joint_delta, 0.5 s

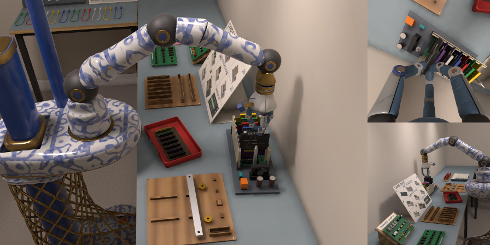R joints 6 50 -2 65 -3 67 -92, 634 -97 168, -4 -8 -100, 8 99 -8, 5, tips 0 -13 147, 7 6 145, -6 6 145. Torso joints 576. Base. Camera 320 -1063 1003, 5 78 -63, 100 -9 -3

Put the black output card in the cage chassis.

R504534505519501448501495t500511495i494493496m507493495
